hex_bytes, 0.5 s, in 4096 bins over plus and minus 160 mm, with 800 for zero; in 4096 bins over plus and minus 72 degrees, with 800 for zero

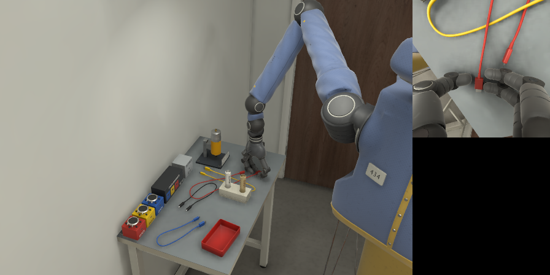R 216 1239 1598, 4 100 -7, -60 8 79, 23, tips 0 -30 159, 15 16 159, -15 15 159. Base. Camera 1243, -1 54 84, 100 2 0

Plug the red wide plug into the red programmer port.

83A6DF8297D07FF7FFE8C80087380280082980C80082F80D800800800
